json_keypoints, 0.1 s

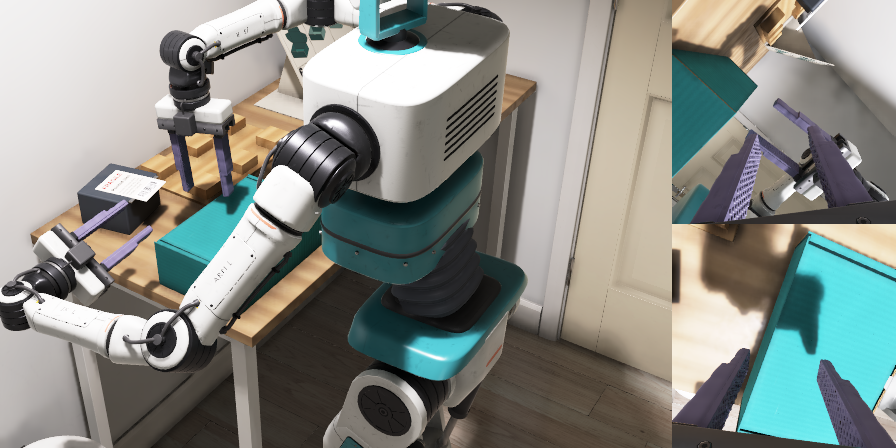R 419 41 148, -10 -1 -99, -98 -19 10, 71. L 456 200 149, 1 -100 3, 81 2 59, 50. Base. Camera -590 1180 1106, 44 -69 -57, -84 -54 0
{"right": {"points": [430.9, 41.7, 267.8, 462.9, 49.7, 143.8, 374.4, 32.4, 153.0]}, "left": {"points": [454.4, 319.8, 145.6, 483.8, 200.8, 169.7, 427.3, 199.0, 128.5]}, "base": [0.0, 0.0, 0.000]}

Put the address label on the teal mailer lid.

{"right": {"points": [428.7, 42.0, 269.8, 459.1, 52.2, 145.9, 374.0, 28.5, 154.9]}, "left": {"points": [457.7, 317.7, 142.7, 489.7, 199.1, 163.0, 431.0, 196.6, 130.9]}, "base": [-0.1, 0.0, 0.000]}
